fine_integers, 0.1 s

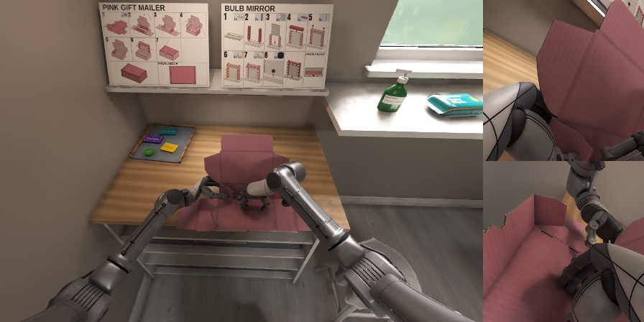R 595 -28 778, 0 0 -100, 14 99 0, 53, tips 13 17 133, 25 87 135, 6 86 135, -11 87 131. L 653 87 808, 3 -93 -35, -100 -3 0, 28, tips 15 -28 134, 25 -72 135, 7 -72 135, -11 -70 132. Base. Head 2 45. Camera 135 5 1492, 71 3 -70, 4 -100 0
59489,-2803,77806,2196,31304,57,5340,1306,1663,13342,2487,8681,13497,634,8565,13471,-1134,8731,13126,65282,8671,80786,14959,-14541,10341,2799,1485,-2763,13352,2465,-7198,13504,669,-7166,13459,-1121,-7045,13171,0,0,0,395,7802

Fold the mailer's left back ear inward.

59384,-3074,76960,2169,31341,32,5358,1311,1610,13377,2499,8532,13529,631,8590,13486,-1138,8776,13124,65004,8012,80572,14972,-14556,10335,0,1785,-6163,12052,2265,-5198,12804,590,-6445,13239,-1122,-6946,13169,-9,0,-2,397,7801
